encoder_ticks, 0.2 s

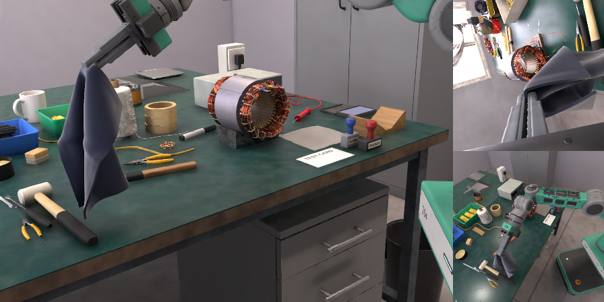R joints 26 37 17 41 -69 28 85, 758 -28 1060, 62 61 -50, -36 -35 -87, 3. Torso joints 405. Camera 382 785 1194, 17 -93 -33, -99 -16 -5
2349,2464,2242,2517,1268,2369,3014,3,405

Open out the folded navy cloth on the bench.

2349,2464,2242,2517,1268,2369,3012,0,405
